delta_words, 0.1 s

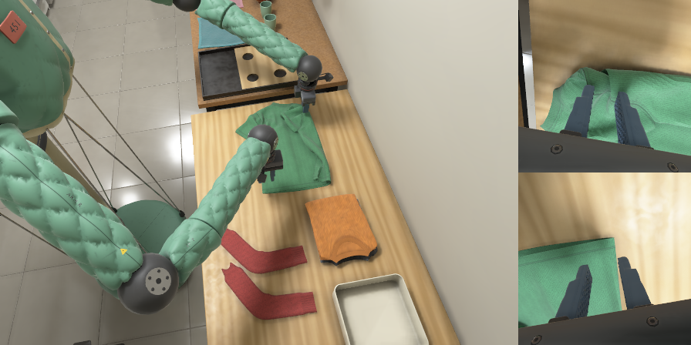R -41 994 642, 0 100 1, -99 0 -15, 32. L 116 1014 985, -2 99 12, 10 12 -99, 26. Base. Camera 1073, -5 83 56, 100 6 0

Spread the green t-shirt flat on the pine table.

R right 0 tipaway 0 L left 1 down 17 tipaway 2 ccw 3 B500500500
